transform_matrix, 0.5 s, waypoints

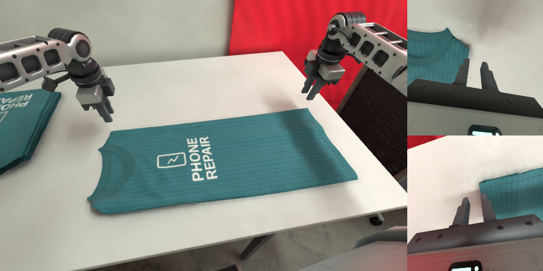R 518 -495 874, 5 0 -100, -99 11 -5, 24. L 595 133 874, 5 -1 -100, 99 -11 5, 24. Base. Head -16 50. Camera 114 -21 1277, 62 -18 -77, -28 -96 0
right matrix: -0.114 -0.992 0.045 0.518 -0.993 0.114 -0.003 -0.495 -0.003 -0.045 -0.999 0.874; gripper: 0.024
left matrix: 0.113 0.992 0.049 0.595 0.994 -0.112 -0.007 0.133 -0.002 0.050 -0.999 0.874; gripper: 0.024
base: 0.000 0.000 0.000
head: -0.280 0.874

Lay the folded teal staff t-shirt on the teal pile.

right matrix: -0.146 -0.988 0.045 0.513 -0.989 0.146 -0.004 -0.487 -0.003 -0.045 -0.999 0.872; gripper: 0.060
left matrix: 0.138 0.989 0.048 0.593 0.990 -0.138 -0.009 0.132 -0.002 0.049 -0.999 0.874; gripper: 0.060
